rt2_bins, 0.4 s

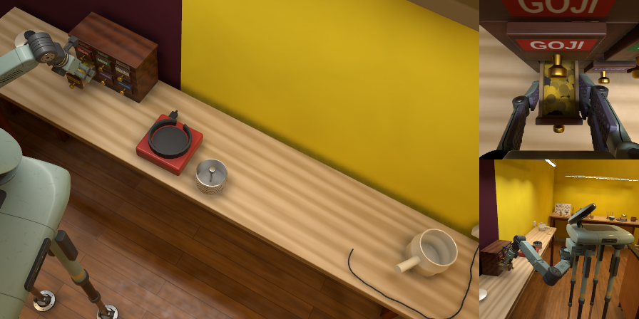R 723 32 85, 45 -14 -88, -30 -95 0, 53. Base. Camera -261 -571 1377, 51 -1 -86, 19 -97 12

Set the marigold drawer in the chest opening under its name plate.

0 130 127 128 128 128 128 161 128 128 128
